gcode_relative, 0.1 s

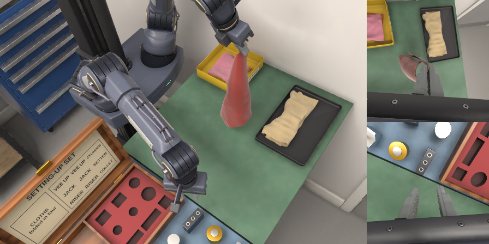R 608 -323 182, 0 0 -100, -86 -50 0, 31. L 531 65 395, 26 30 -92, 95 -25 18, 2. Camera 889 -548 1091, -41 38 -83, 78 62 -10

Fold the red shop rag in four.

T2 G91 G1 X-1.7 Y0.6 Z0.1 A0.7 B0.7 C-3.7 S0.0
